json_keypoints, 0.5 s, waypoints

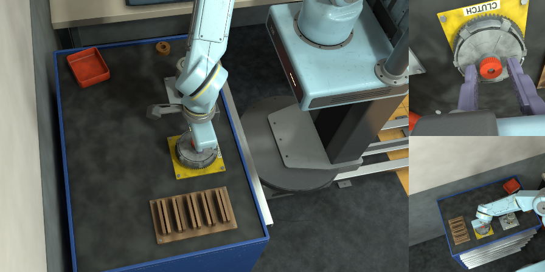R 488 291 65, 0 1 -100, -3 100 1, 34. Camera 653 800 935, -18 -49 -85, -97 23 7
{"arm": {"points": [488.2, 289.4, 185.2, 489.2, 263.4, 64.9, 487.6, 317.7, 65.5]}}

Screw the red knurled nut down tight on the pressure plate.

{"arm": {"points": [492.5, 292.2, 185.2, 504.3, 268.8, 65.0, 482.2, 318.4, 65.4]}}
